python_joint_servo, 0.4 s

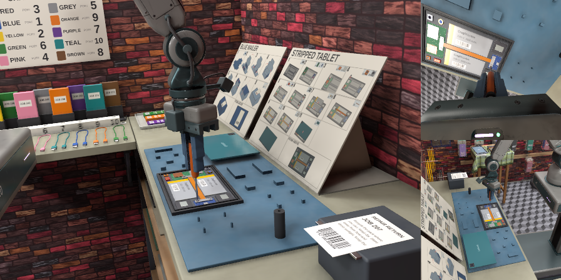R joints -2 35 -1 118 2 27 -28, 504 16 92, 0 1 -100, 48 -88 -1, 15. Torso joints 572. Base. Camera 406 -747 359, 17 95 -28, 98 -19 -8
arm.servo_j([-0.041, 0.618, -0.012, 2.051, 0.030, 0.472, -0.492])
arm.gripper.move(0.015)
torso.move(0.572)
base.move(0.000, 0.000, 0.000)

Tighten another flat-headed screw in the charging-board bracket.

arm.servo_j([-0.259, 0.637, -0.274, 2.053, 0.359, 0.499, 0.193])
arm.gripper.move(0.000)
